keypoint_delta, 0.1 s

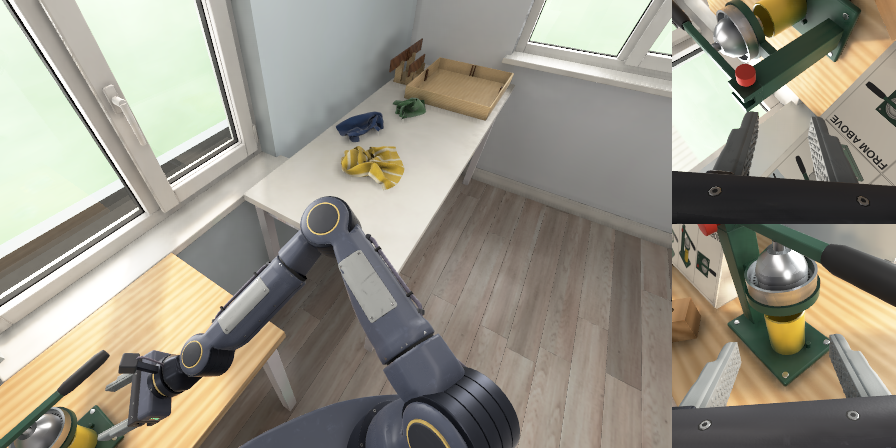R -414 653 132, -85 44 -29, -32 0 95, 72. L -552 585 -113, -24 54 80, -39 71 -59, 40. Base. Camera 802, 0 74 68, 100 0 0

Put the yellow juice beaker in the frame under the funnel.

done
